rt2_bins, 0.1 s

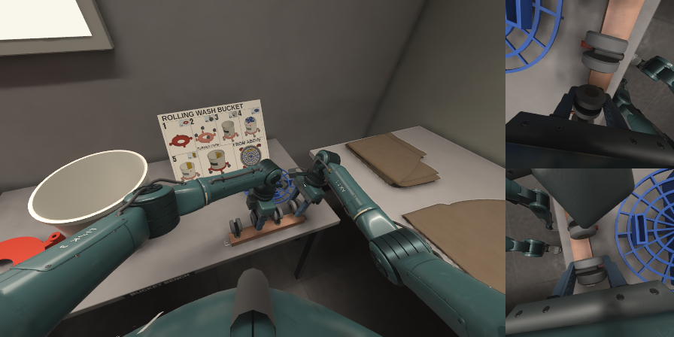R 529 -151 62, -19 39 -90, 94 32 -6, 47. L 480 -13 58, -11 15 -98, -94 -33 6, 47. Base. Head 0 42. Camera 113 0 629, 74 0 -67, 0 -100 0

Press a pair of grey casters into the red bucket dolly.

0 129 128 137 128 124 126 169 128 128 135 128 128 128 169 128 128 128 128 128
